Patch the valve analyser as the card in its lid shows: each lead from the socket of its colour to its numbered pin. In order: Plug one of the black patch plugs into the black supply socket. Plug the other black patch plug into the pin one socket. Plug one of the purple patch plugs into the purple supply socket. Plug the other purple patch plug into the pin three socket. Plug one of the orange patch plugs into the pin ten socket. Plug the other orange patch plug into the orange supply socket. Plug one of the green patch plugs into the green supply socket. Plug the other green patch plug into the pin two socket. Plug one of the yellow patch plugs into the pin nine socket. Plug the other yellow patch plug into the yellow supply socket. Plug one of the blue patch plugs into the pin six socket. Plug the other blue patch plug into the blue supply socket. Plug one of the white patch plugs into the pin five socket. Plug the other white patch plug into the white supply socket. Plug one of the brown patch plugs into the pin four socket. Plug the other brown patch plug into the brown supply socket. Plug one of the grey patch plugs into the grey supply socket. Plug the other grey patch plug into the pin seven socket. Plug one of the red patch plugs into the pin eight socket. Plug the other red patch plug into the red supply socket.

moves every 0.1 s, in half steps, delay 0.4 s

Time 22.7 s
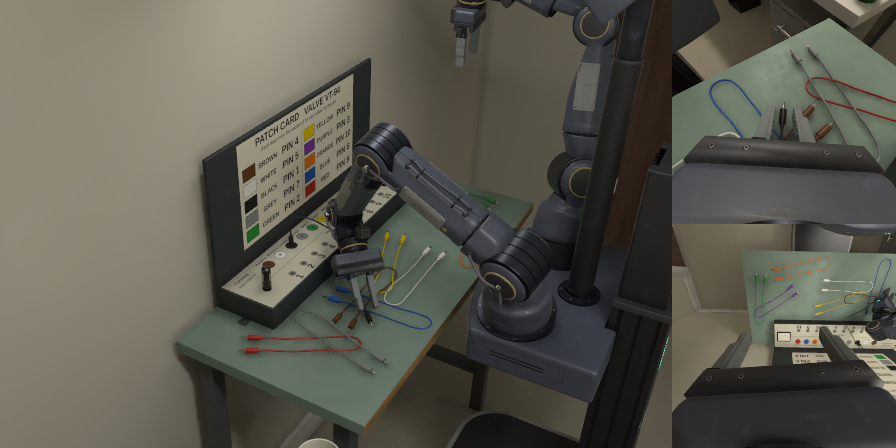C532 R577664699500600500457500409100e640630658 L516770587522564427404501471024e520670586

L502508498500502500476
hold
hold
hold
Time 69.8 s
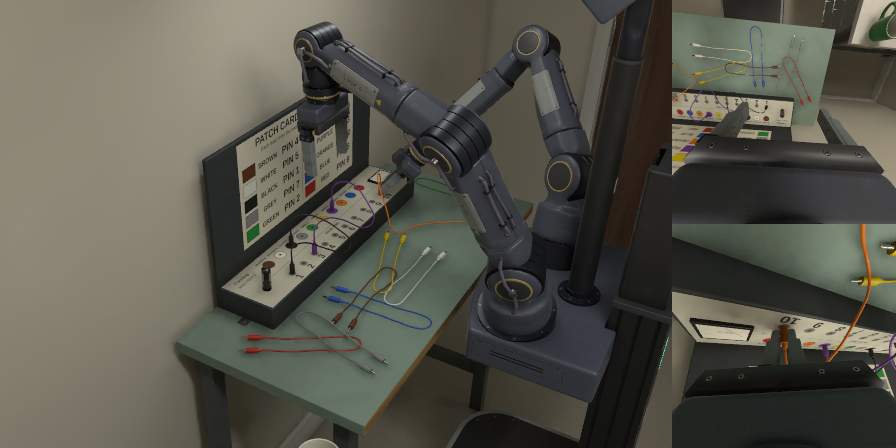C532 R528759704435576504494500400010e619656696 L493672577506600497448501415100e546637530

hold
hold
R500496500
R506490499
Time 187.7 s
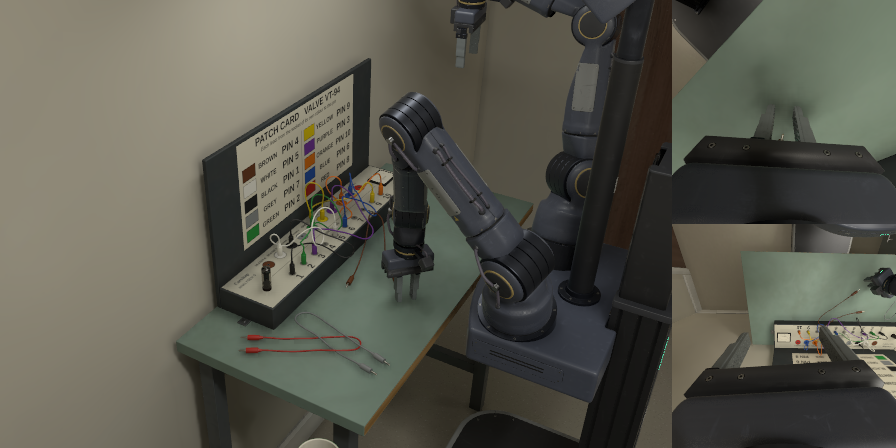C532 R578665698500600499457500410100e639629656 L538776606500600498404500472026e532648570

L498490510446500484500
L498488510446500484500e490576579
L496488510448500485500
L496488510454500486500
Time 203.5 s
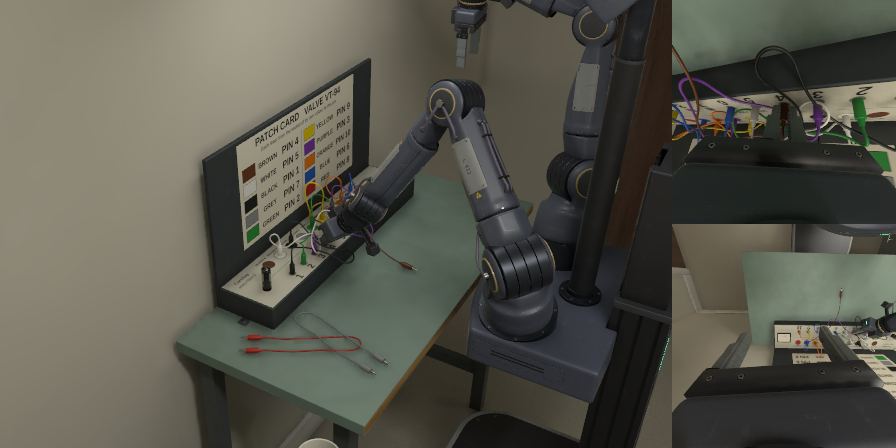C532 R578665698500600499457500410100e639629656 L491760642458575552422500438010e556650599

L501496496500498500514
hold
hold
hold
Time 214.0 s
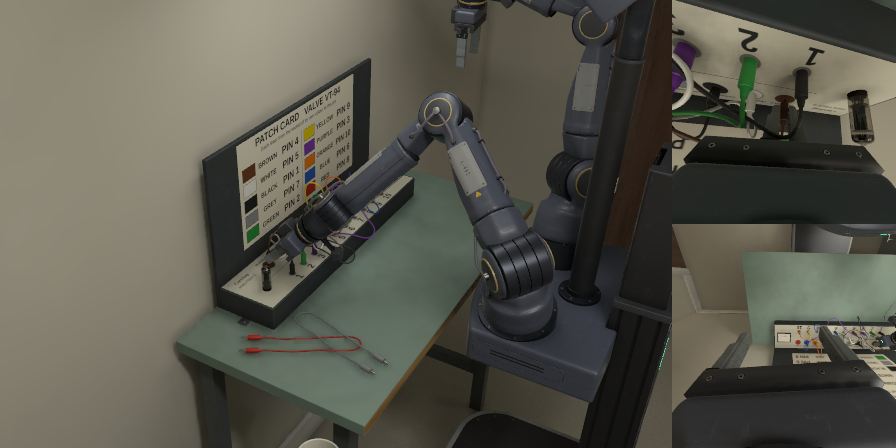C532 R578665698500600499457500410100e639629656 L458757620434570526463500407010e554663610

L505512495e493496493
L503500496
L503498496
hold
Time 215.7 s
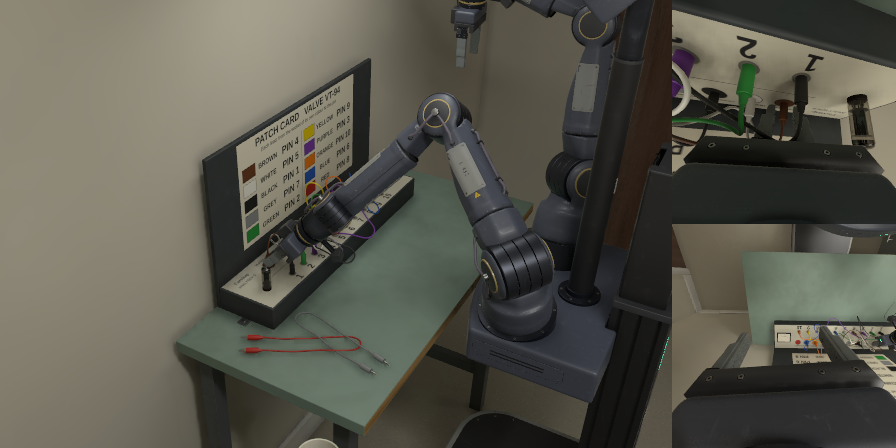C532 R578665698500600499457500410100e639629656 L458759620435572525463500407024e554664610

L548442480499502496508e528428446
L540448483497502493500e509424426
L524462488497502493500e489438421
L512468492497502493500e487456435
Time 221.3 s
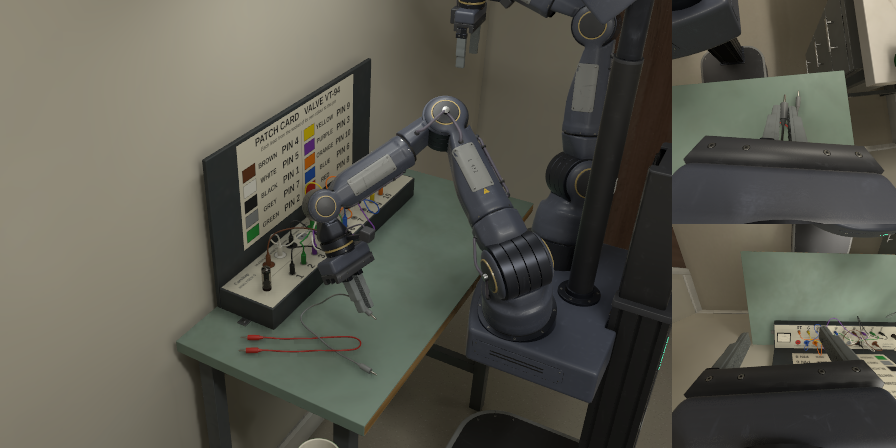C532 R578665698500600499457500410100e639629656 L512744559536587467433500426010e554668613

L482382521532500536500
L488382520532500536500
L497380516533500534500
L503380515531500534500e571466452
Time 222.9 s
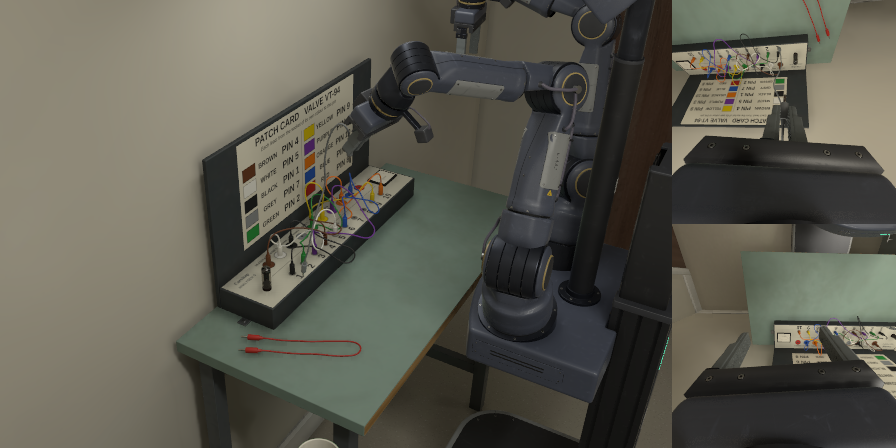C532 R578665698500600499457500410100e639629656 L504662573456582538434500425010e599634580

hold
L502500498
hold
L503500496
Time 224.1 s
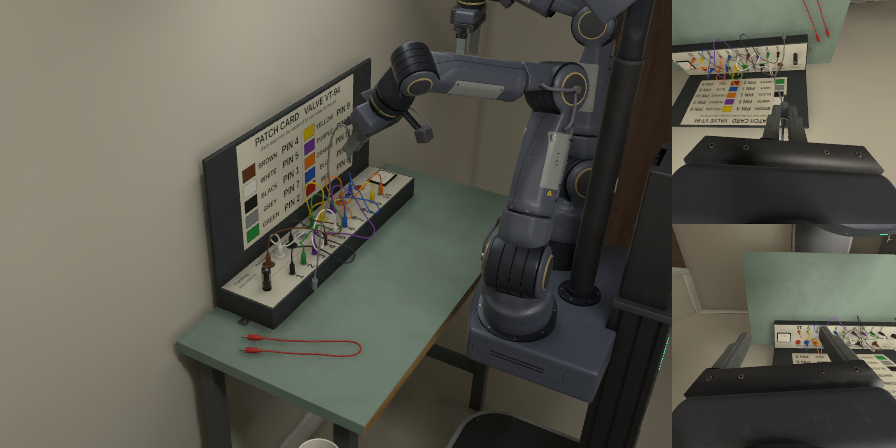C532 R578665698500600499457500410100e639629656 L504662573457582538434500425010e599634580

hold
hold
hold
hold
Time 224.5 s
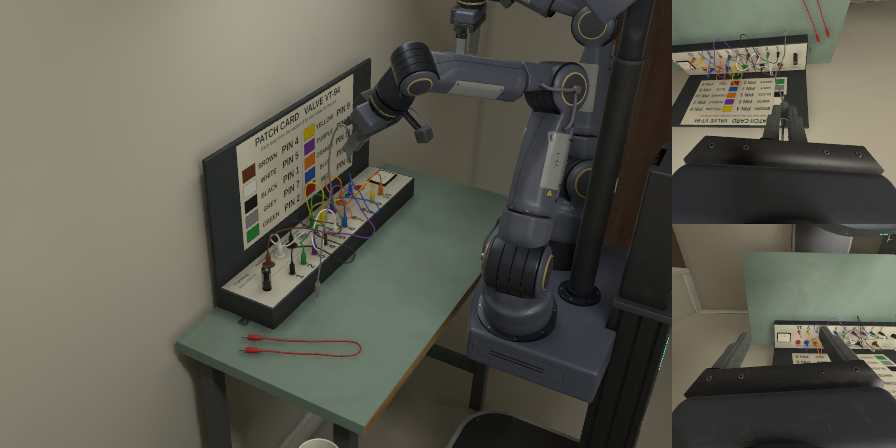C532 R578665698500600499457500410100e639629656 L504662573457582538434500425010e599634580

hold
hold
hold
hold
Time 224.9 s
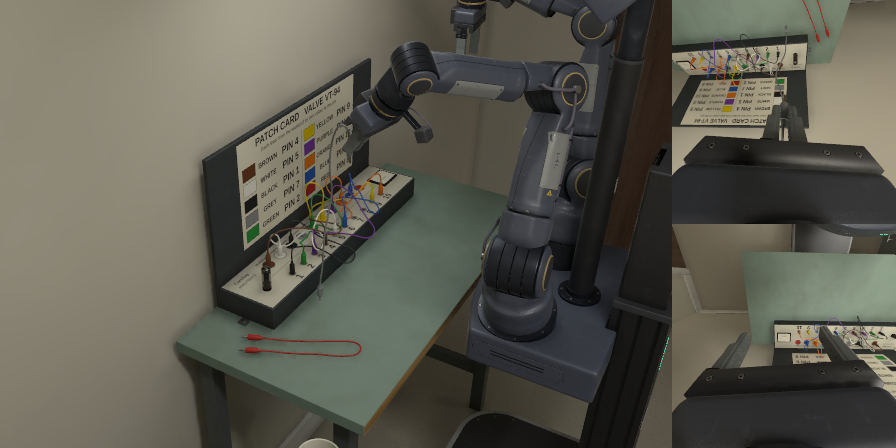C532 R578665698500600499457500410100e639629656 L504662573457582538434500425010e599634580

hold
hold
hold
hold
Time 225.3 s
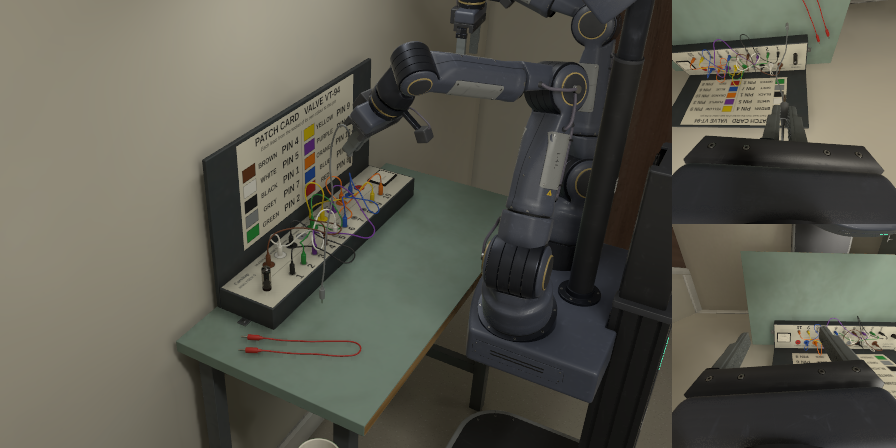C532 R578665698500600499457500410100e639629656 L504662573457582538434500425010e599634580

hold
hold
hold
hold
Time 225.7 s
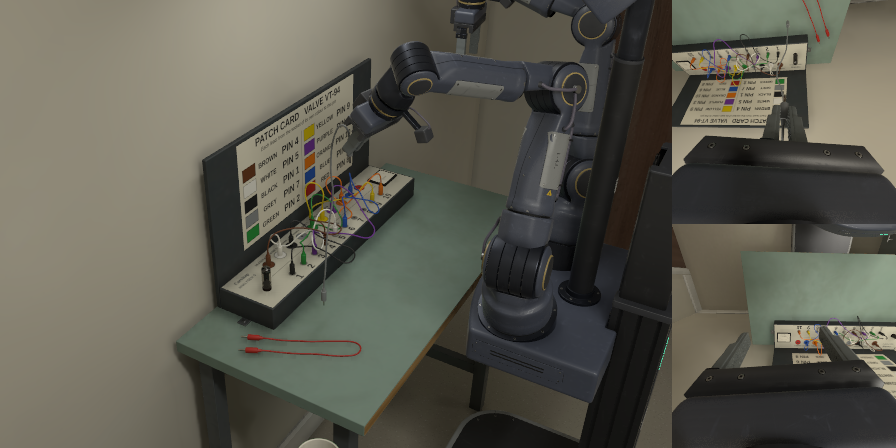C532 R578665698500600499457500410100e639629656 L504662573457582538434500425010e599634580

hold
hold
hold
hold
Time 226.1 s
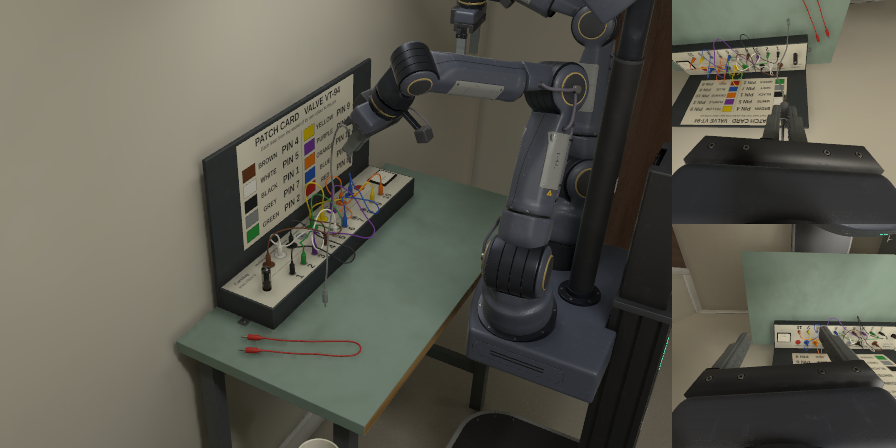C532 R578665698500600499457500410100e639629656 L504662573457582538434500425010e599634580

hold
hold
hold
hold
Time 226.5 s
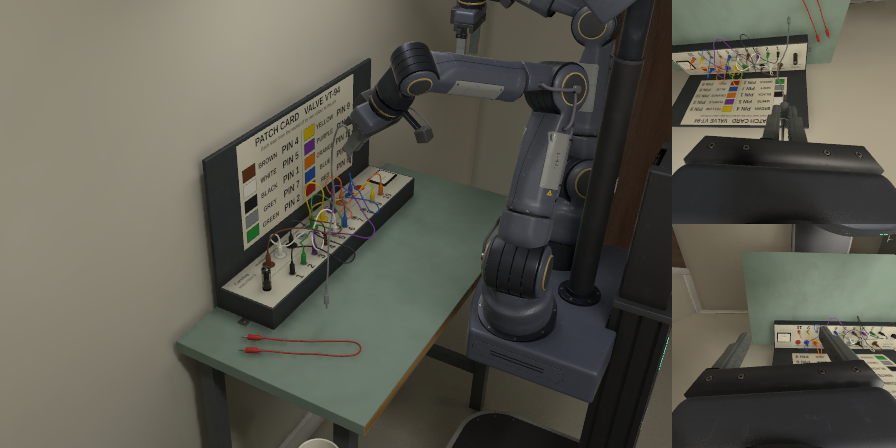C532 R578665698500600499457500410100e639629656 L504662573457582538434500425010e599634580

hold
hold
hold
hold
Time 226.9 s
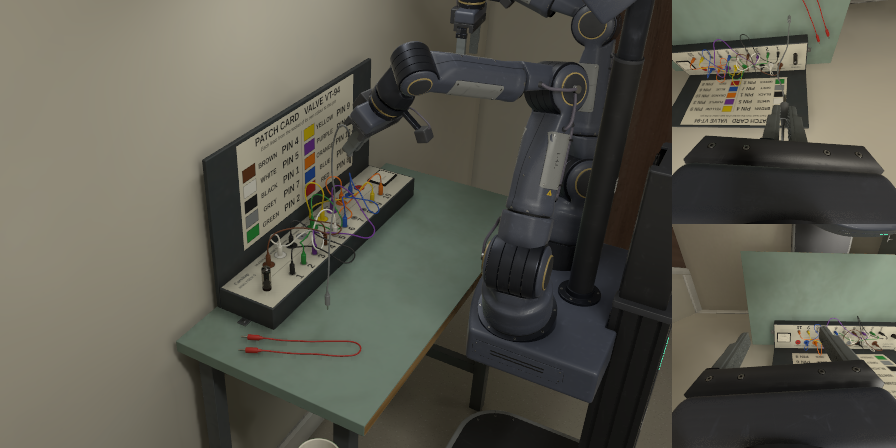C532 R578665698500600499457500410100e639629656 L504662573457582538434500425010e599634580

hold
hold
hold
hold
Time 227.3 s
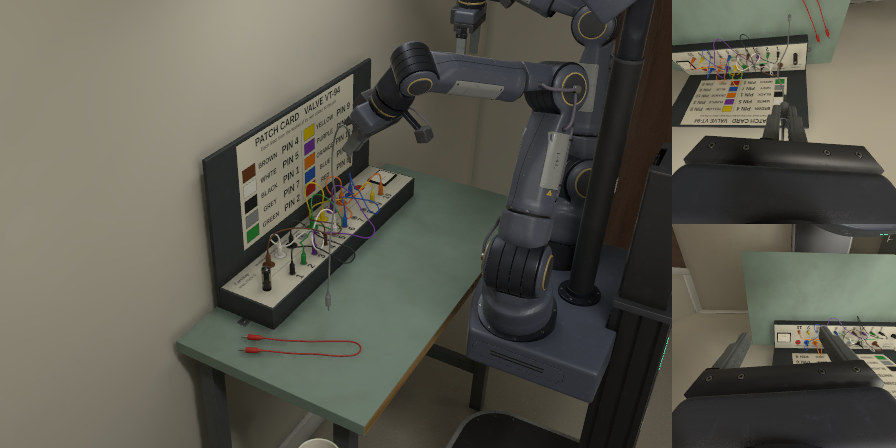C532 R578665698500600499457500410100e639629656 L504662573457582538434500425010e599634580

hold
hold
hold
hold
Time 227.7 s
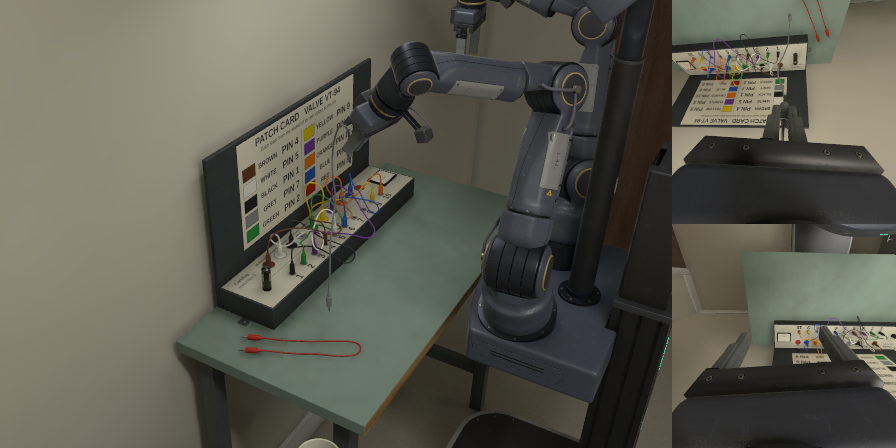C532 R578665698500600499457500410100e639629656 L504662573457582538434500425010e599634580

hold
hold
hold
L510502512
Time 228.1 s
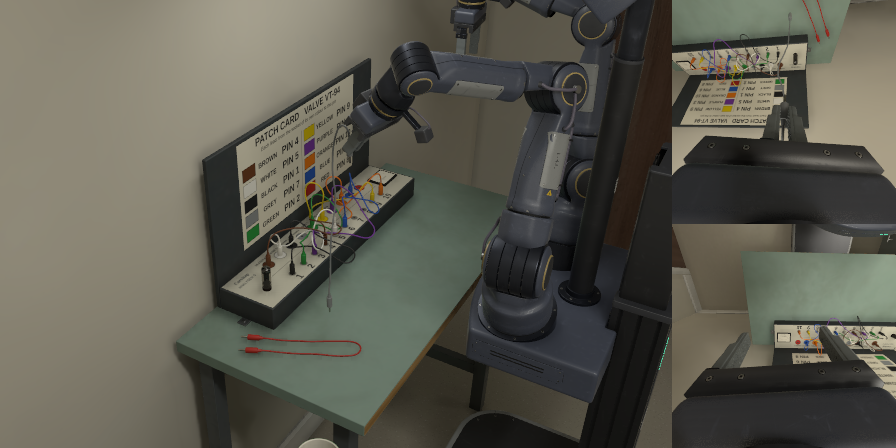C532 R578665698500600499457500410100e639629656 L504662573457582538434500425010e599634580

L519510530502500500500
L533526553
L541548566502500502500e548542553
L537574565e543554566
L525592555e535550557
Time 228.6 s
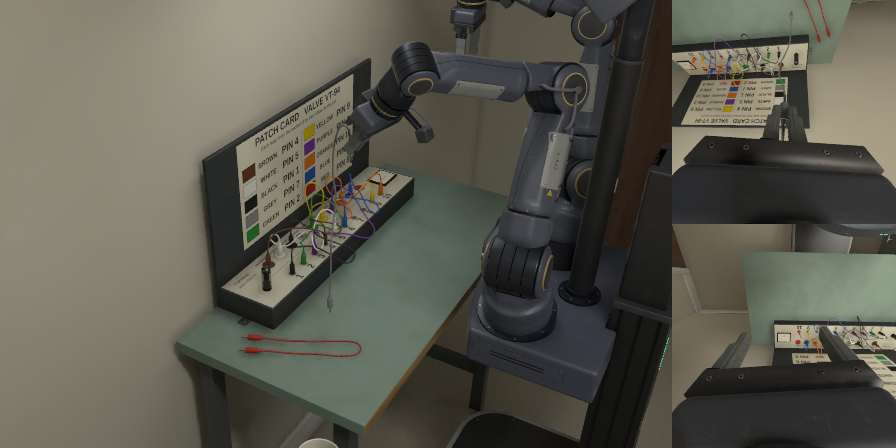C532 R578665698500600499457500410100e639629656 L505663574457582538434500425010e599635581

L502596557502500500500e524534535
L482586566
L465574575502500502500
L451566581502500502500
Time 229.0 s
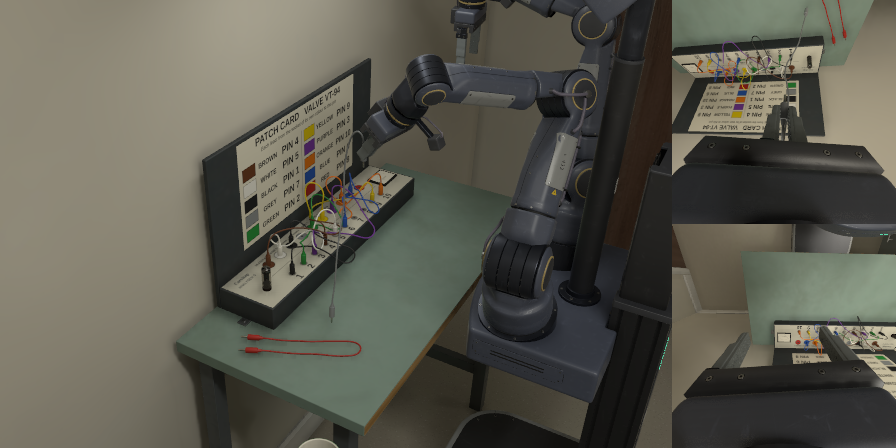C532 R578665699500600499457500410100e639629656 L512674587455581539434499425010e608643591

L447562584504500503500
L446560586
L446560586504500503500
L446558586
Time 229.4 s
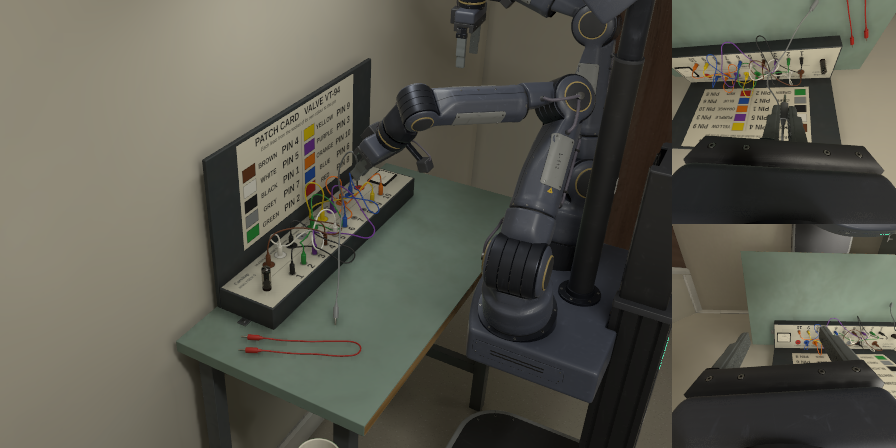C532 R578665698500600499457500410100e639629656 L507692602455580539434499425010e610649598

L444558586
L444558586504500503500
L447558584e450548542
L446560586e450554542
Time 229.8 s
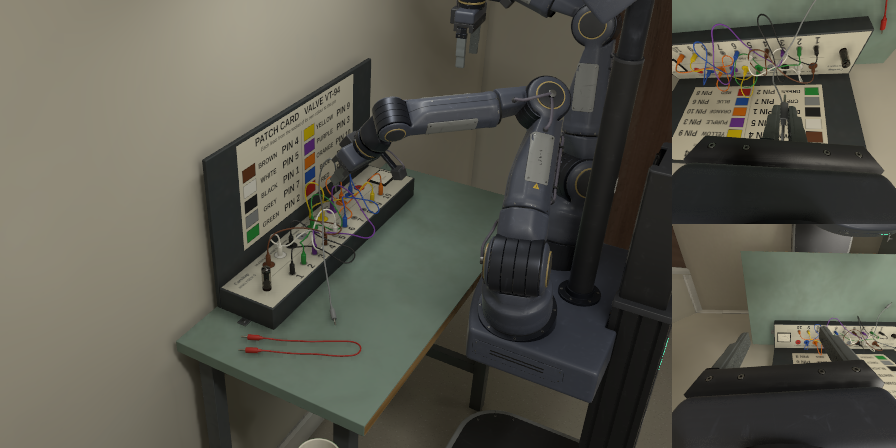C532 R578665699500600499457500410100e639629656 L496705619454579540434500425010e602654607

L449566582502502502500e449554538
L455574573504502503500e454554533
L469588549e465554528
L481602529504500503500e473554526
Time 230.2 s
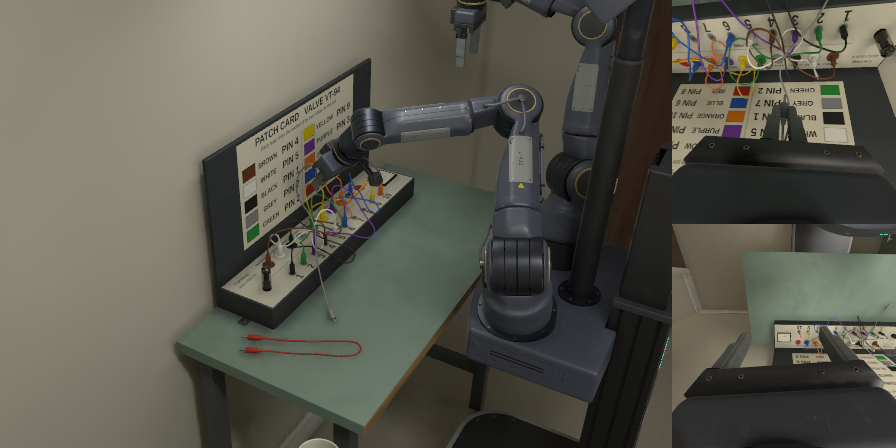C532 R578665699500600499457500410100e639629656 L485717637453578541434500425010e592662616

L492600511e482548521
L500588502e487542516
L500568498e490534512
L500544498e492526509
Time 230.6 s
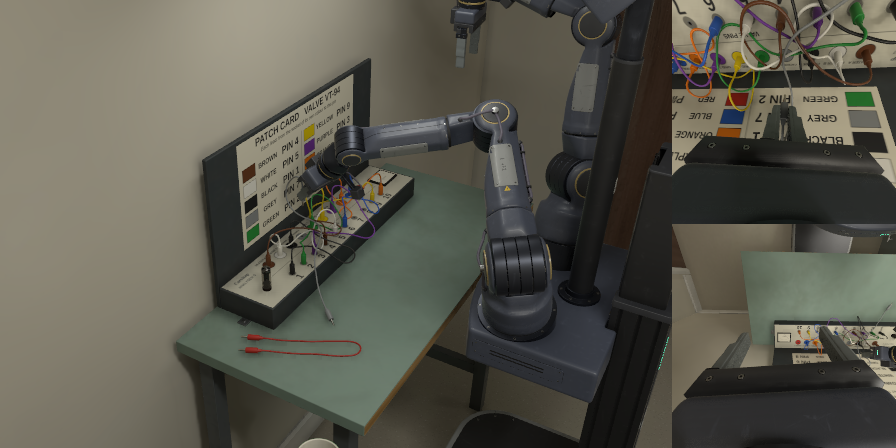C532 R578665699500600499457500410100e639629656 L477735650453578542434500425010e583674623

L500520498e495514505
Le498506502
hold
hold
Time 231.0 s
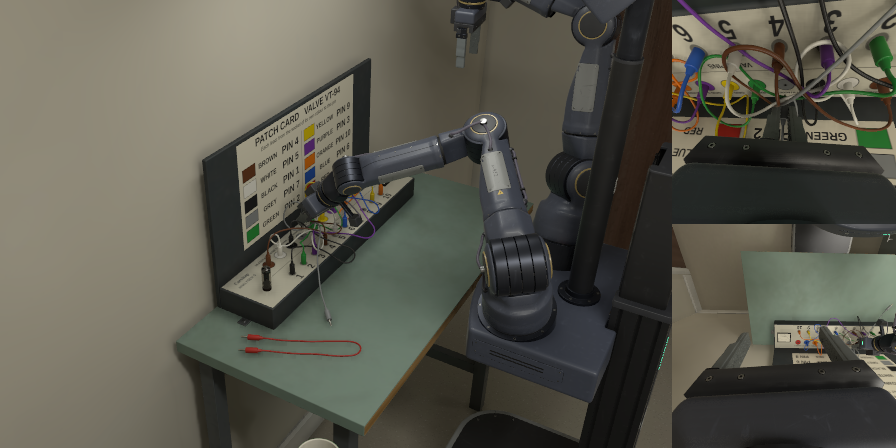C532 R578665699500600499457500410100e639629656 L476751651452577542434500425010e580683626

L500498498
hold
L500498498
hold
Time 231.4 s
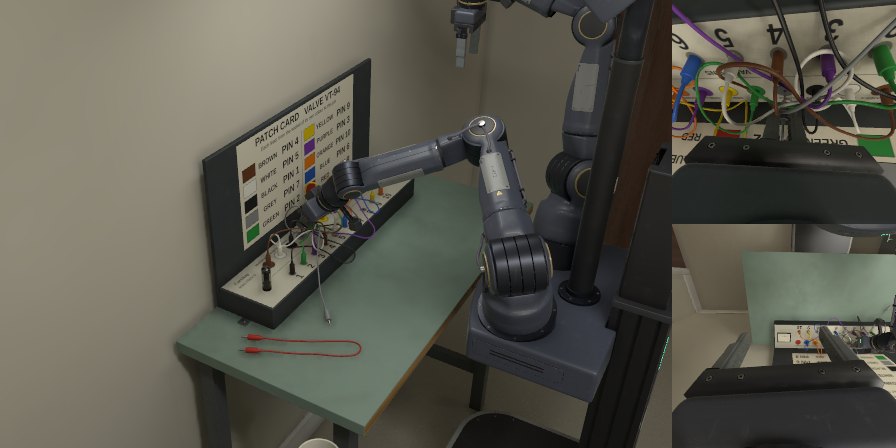C532 R578665699500600499457500410100e639629656 L476753651452577542434500425010e579684627

hold
L500504498502500502500
L500510498
L500516498
L500516498
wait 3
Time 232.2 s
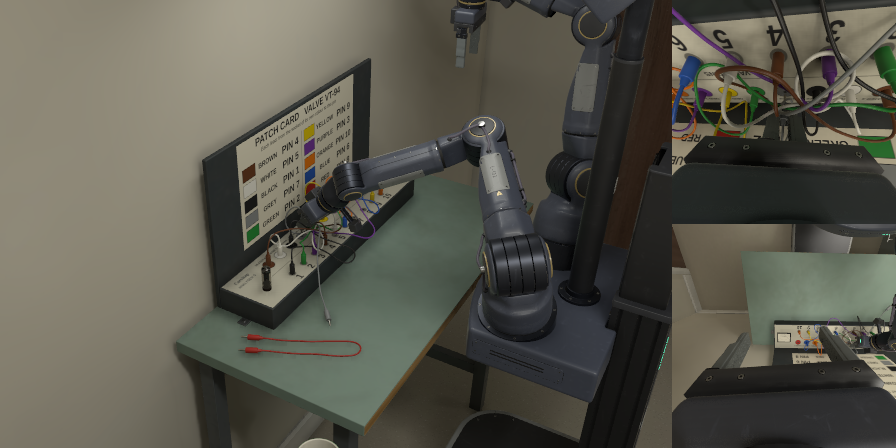C532 R578665699500600499457500410100e639629656 L476754651451576543434500425010e579685627

hold
L500508498
L500516498
L500522498
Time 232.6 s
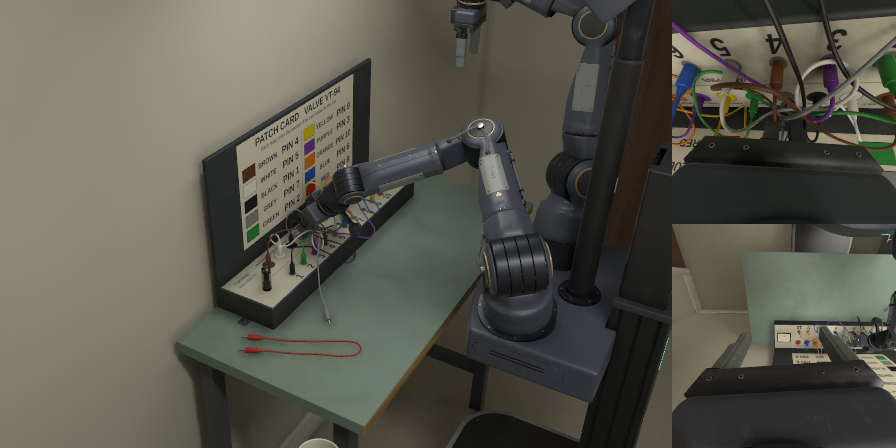C532 R578665699500600499457500410100e639629656 L476756651451576543434500425010e579686627

L501524496
L501528496
L501530496
hold
L501524496
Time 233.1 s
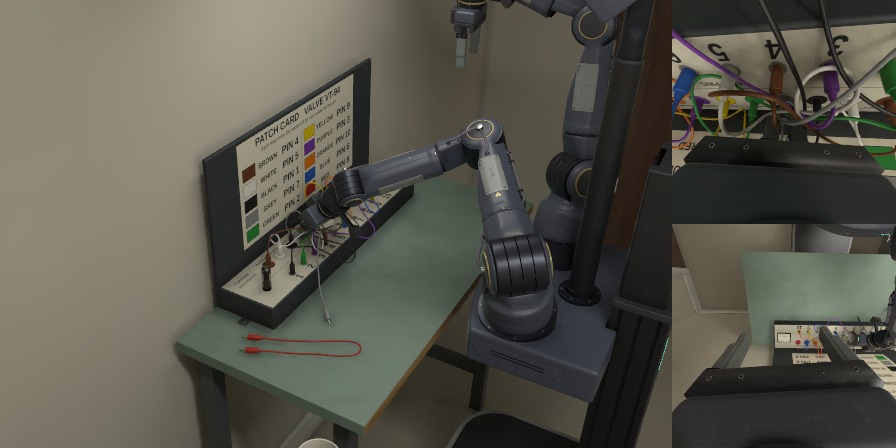C532 R578665699500600499457500410100e639629656 L476758651451576543434500425010e579687627

L501512496e498508502
L500500498e500502500
L500498498
L500496498
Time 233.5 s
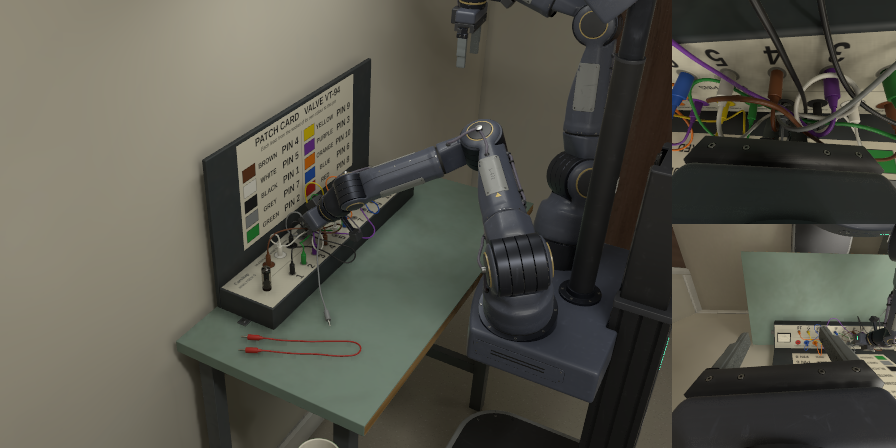C532 R578665698500600499457500410100e639629656 L476759651450574544434500425010e578688628

hold
hold
L501496496500500500514
hold
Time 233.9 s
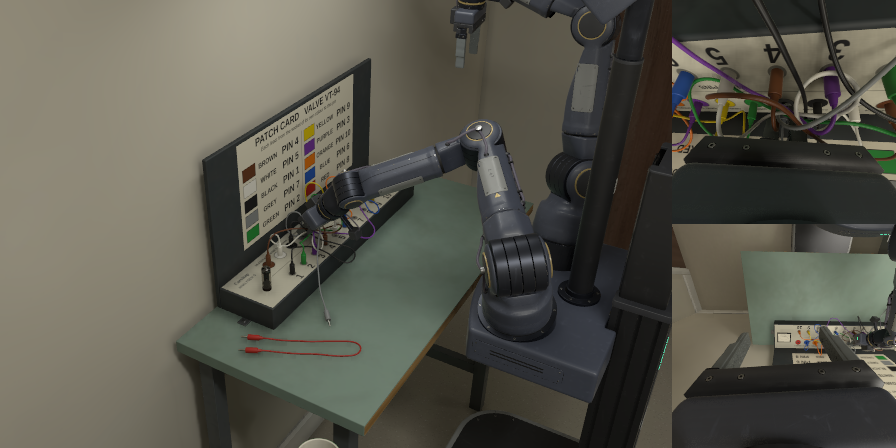C532 R577665699500600499457500410100e639630656 L476759651451576543434500425010e579688628

hold
hold
L502498498
L508486491
L517470483500500500497
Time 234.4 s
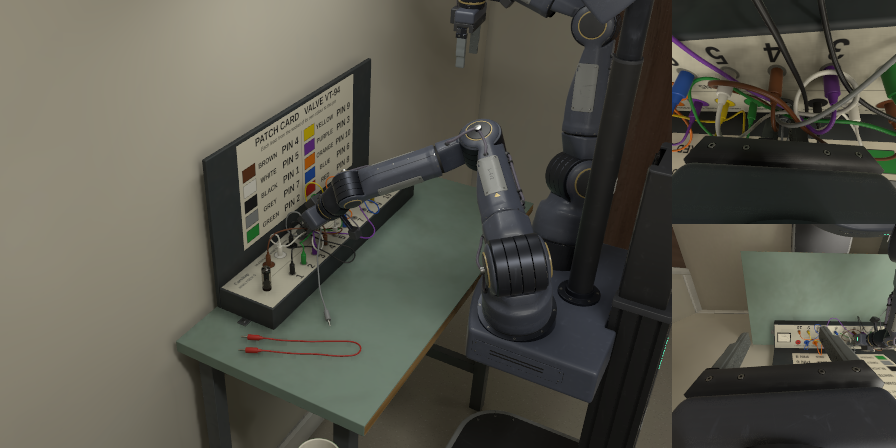C532 R578665699500600499457500410100e639629656 L476759651451576543434500425020e578687628

L529448473498502498500e528462489
L538434466e535454484
L538418466493506493500e528444479
L534414469484510485500e513440474
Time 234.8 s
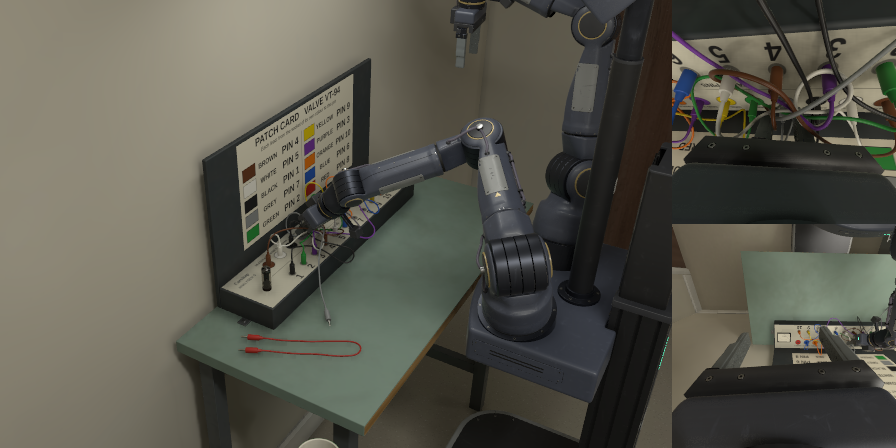C532 R578665699500600499457500410100e639629656 L477757650451576543434500425024e579687627

L528410470474518473500e484442473
L521424463465524467500
L516468434458528464500
L514522407455528466500
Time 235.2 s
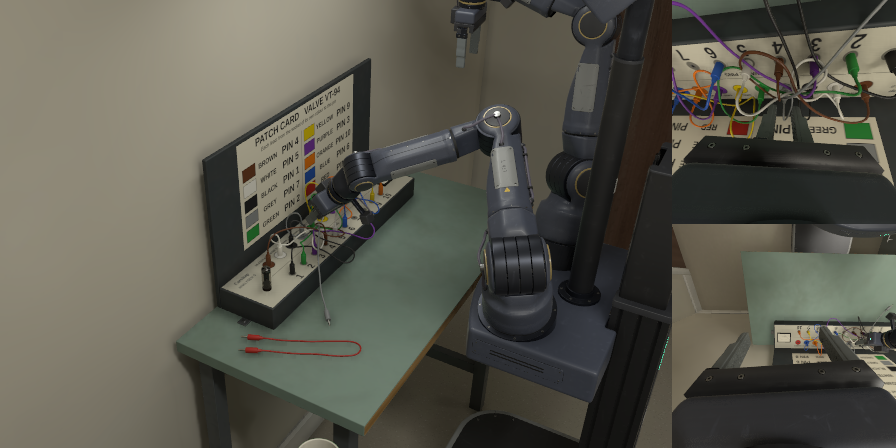C532 R578665699500600499457500410100e639629656 L484743644455579542432500427021e586677624

L513554391455526468500
L512566384453528469500
L512568384452528471500
L511568382452528473500
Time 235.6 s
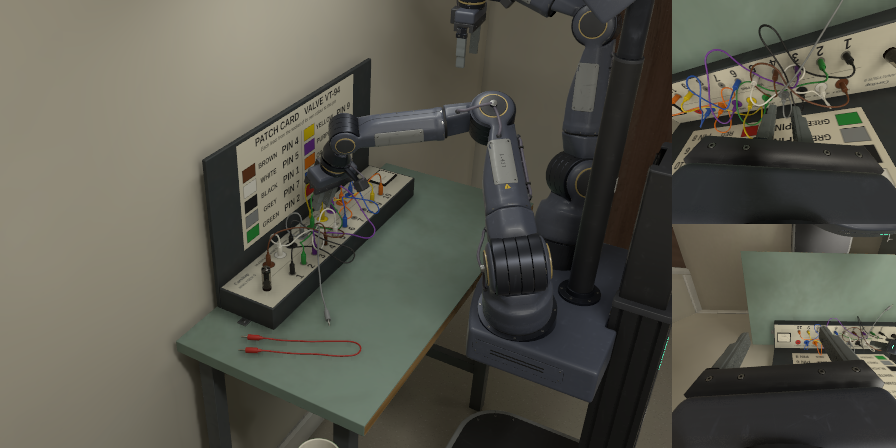C532 R578665699500600499457500410100e639629656 L489733635480595525421499439021e580668619

L510564384451526477500
L507564388451526481500
L506568408454524486500
L504568432463520490500
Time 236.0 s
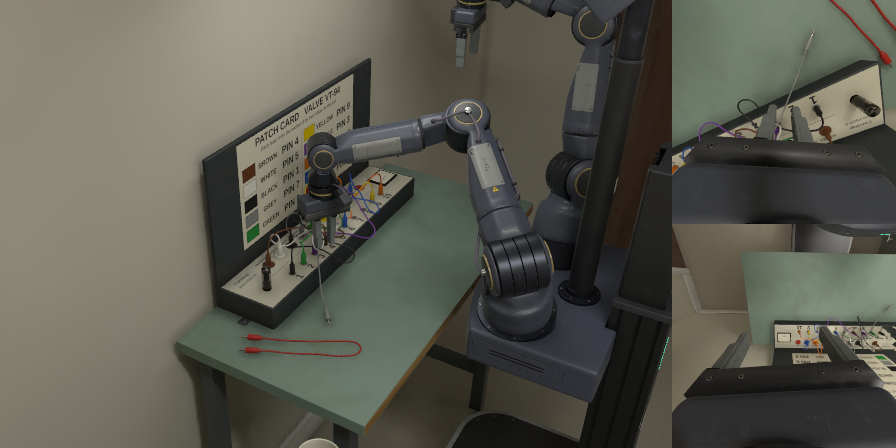C532 R578665699500600499457500410100e639629656 L491746612503600494410500456021e567672620

L502558464475514494500
L500546486484508497500e498554512
L500526498
hold
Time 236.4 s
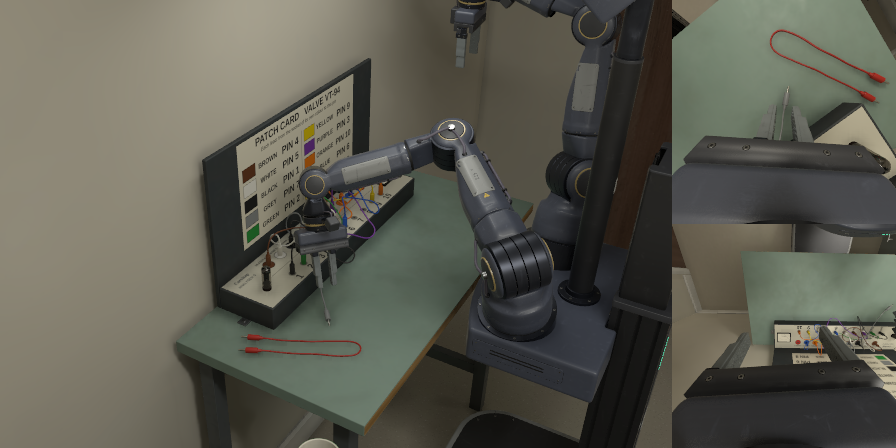C532 R578665698500600499457500410100e639629656 L492759592511591461404500472021e561685624

hold
L501510496500502500500
L501522494500504500500
L501530494500504500500
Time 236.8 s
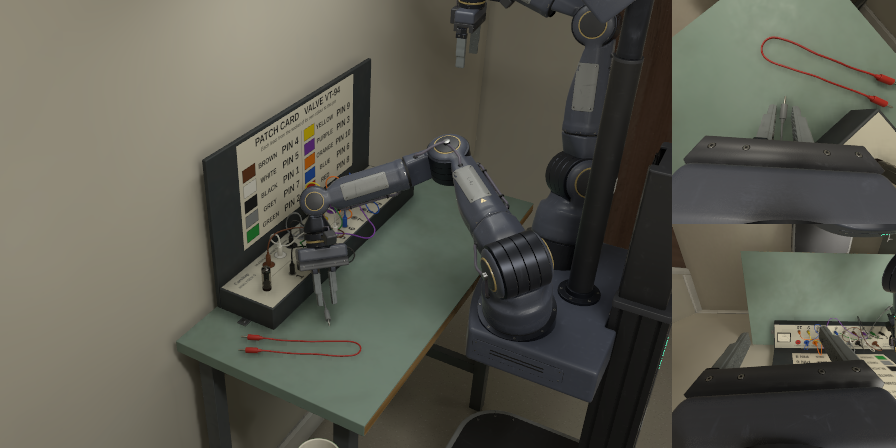C532 R578665699500600499457500410100e639629656 L492767589511587452403500477021e561696627

L501532496502504500500
L501528496
L501522496
L500514498
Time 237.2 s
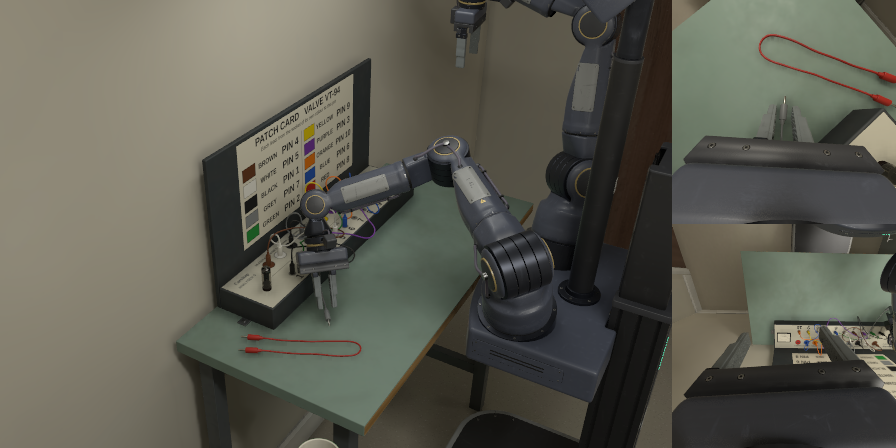C532 R578665699500600499457500410100e639629656 L492770588510587451402500479021e561697627

L500508498500500500479
hold
hold
hold
